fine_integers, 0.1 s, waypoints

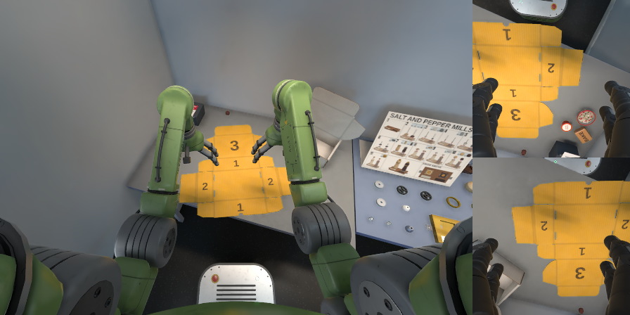R 494 -138 274, 0 0 -100, -9 100 0, 126, tips 18 -74 147, 18 74 147, -18 74 147, -18 -74 147. L 471 143 274, 0 0 -100, -9 100 0, 126, tips 18 74 147, 18 -74 147, -18 -74 147, -18 74 147. Base. Head 0 57. Camera 103 0 857, 54 0 -84, 0 -100 0
49382,-13755,27368,1341,-31370,29,12610,1842,-7386,14666,1842,7367,14673,-1842,7366,14673,-1842,-7368,14672,47070,14264,27419,-1336,31358,1,12610,1842,7400,14657,1842,-7408,14654,-1842,-7408,14653,-1842,7408,14653,0,0,0,-16,9943

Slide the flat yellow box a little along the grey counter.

49380,-13758,26388,1229,-31355,-50,12610,1842,-7381,14669,1842,7362,14675,-1842,7362,14674,-1842,-7362,14675,47078,14261,26430,-1338,31363,4,12610,1842,7402,14656,1842,-7410,14652,-1842,-7410,14652,-1842,7410,14652,19,9,0,82,9952
